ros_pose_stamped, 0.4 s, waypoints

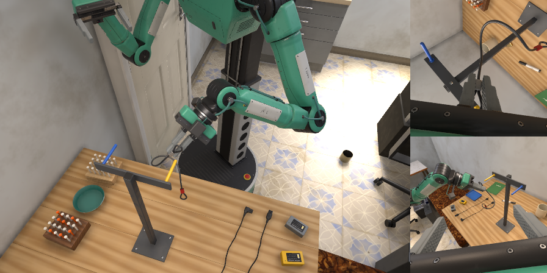R 499 19 629, 6 92 -38, 100 -5 3, 110. L 532 357 431, 82 -3 -57, -42 64 -64, 11. Camera 763 767 1043, -42 -49 -76, -77 64 1
right_pose: {position: {x: 0.4988, y: 0.0188, z: 0.6293}, orientation: {x: -0.597, y: -0.579, z: -0.410, w: 0.374}}
right_gripper: {position: 0.1100}
left_pose: {position: {x: 0.5320, y: 0.3573, z: 0.4312}, orientation: {x: -0.368, y: 0.807, z: -0.207, w: 0.413}}
left_gripper: {position: 0.0114}

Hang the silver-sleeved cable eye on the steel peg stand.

right_pose: {position: {x: 0.4987, y: 0.0186, z: 0.6293}, orientation: {x: -0.597, y: -0.579, z: -0.410, w: 0.374}}
left_pose: {position: {x: 0.5495, y: 0.3747, z: 0.4273}, orientation: {x: -0.368, y: 0.807, z: -0.207, w: 0.413}}
left_gripper: {position: 0.0000}
